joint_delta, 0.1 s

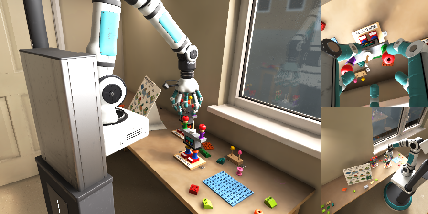R joints 16 0 133 -1 44 -15, 417 -102 266, 4 -2 -100, 100 0 4, 78, tips 0 -47 146, 44 -15 147, 28 39 146, -27 37 147, -44 -14 147. Torso joints 686. Base. Camera -359 -613 619, 71 61 -35, 66 -75 1

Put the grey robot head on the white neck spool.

R404509521501475611518t500491500i509497500m505507500r494508500l492497500 B500500500
